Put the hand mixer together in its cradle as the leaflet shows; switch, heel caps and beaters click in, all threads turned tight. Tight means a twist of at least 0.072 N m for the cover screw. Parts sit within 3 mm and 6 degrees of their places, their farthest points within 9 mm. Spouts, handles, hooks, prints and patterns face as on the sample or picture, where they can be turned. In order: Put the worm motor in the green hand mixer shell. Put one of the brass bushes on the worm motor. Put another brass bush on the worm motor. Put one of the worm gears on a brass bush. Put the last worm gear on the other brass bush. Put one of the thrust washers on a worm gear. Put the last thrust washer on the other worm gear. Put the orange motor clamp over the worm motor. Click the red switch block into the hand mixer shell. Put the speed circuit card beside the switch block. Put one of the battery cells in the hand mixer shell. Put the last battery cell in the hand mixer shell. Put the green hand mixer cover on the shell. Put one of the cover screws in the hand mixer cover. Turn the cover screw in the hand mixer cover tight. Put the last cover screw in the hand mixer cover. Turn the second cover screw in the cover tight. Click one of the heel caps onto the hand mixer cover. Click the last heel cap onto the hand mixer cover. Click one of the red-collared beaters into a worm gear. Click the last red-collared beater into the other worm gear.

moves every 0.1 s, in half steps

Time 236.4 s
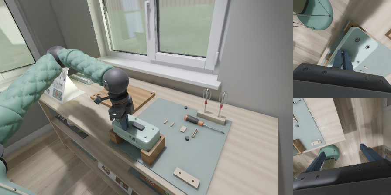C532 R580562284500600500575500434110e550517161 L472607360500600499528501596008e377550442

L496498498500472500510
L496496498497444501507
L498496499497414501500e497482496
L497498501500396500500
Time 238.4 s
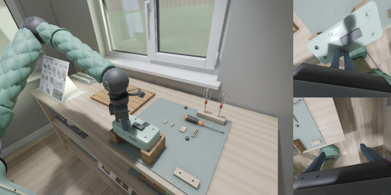C532 R580562284500600500575500434110e550517161 L472607360500600500529500404014e373514428

L497498501500382500500
L497496501500382500500e507450465
L498496499500380500500
L498496499500380500500e511442456
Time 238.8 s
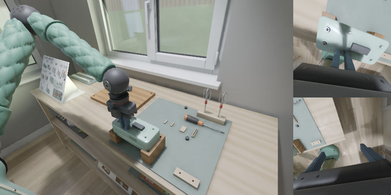C532 R580562284500600500575500434110e550517161 L473607360500600500591500459014e373503420

L496498500500380500500
L496498500500380500500e512440450
L497498501500396500500
L497496501500418500500
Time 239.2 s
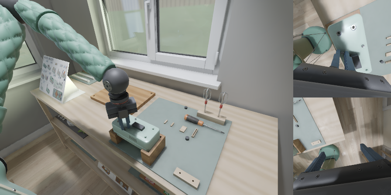C532 R580562284500600500575500434110e550517161 L472607360500600499594500533014e374490410

L497498501500446500500e515474471
L497498501500478500500
L498498499
hold
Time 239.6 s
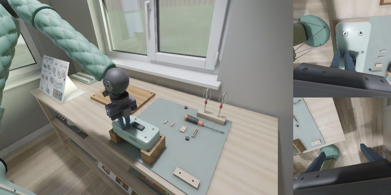C532 R580562284500600500575500434110e550517161 L472607360500600499579501561014e374486406

L496498498500500500486
L496498498500516500500
L498496499500540500500
L498496499498568499500
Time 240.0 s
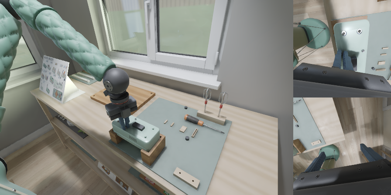C532 R580562284500600500575500434110e550517161 L472607360499600500586501551008e374488408

L498496499498594499500e504558554
L496496500500608500500
L496498498500610500500e508560547
L498498499500612500500
